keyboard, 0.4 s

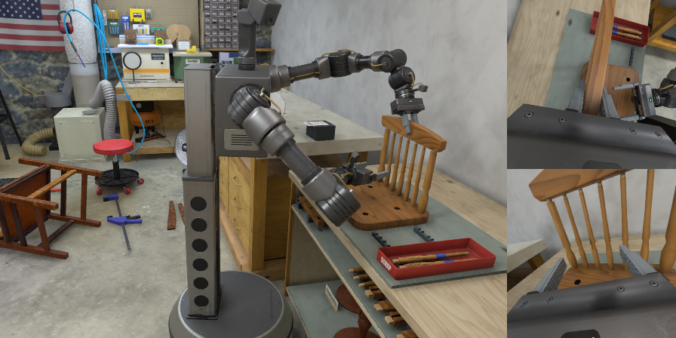R 479 517 1356, 85 1 52, 52 -1 -85, 99. L 600 363 1365, 13 83 -54, -98 1 -22, 24. Base. Camera 680, 1 36 93, 100 -2 0

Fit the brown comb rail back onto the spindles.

L> f10 s1 x24
